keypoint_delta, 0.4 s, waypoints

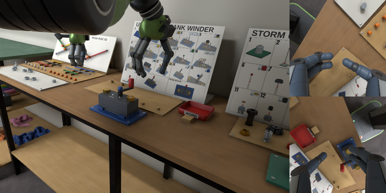R 29 139 561, 0 100 0, -86 0 -52, 55, tips 0 -36 145, 12 35 146, -12 36 147. L -252 192 786, 0 100 1, 1 -1 100, 20, tips 0 19 130, 12 -18 130, -12 -18 130. Base. Camera 302, 2 37 93, 100 -5 0

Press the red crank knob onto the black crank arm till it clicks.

R510496485501499509500500494t500499500i500501500m500500500 L500500500500500496500500505t500500500i500500500m500500500 B500500500
